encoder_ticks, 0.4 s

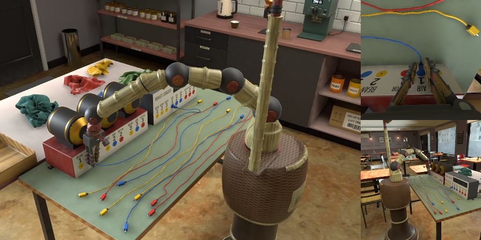R joints -40 51 22 50 -8 49 40, 675 503 70, 18 1 -98, -8 100 0, 24. Torso joints 307. Base. Camera -507 1333 1135, 53 -68 -51, -78 -62 1
1593,2627,2293,2622,1956,2603,2507,24,307,0,0,2048

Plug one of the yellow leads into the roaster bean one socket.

1571,2574,2307,2666,1970,2588,2420,24,307,0,0,2048
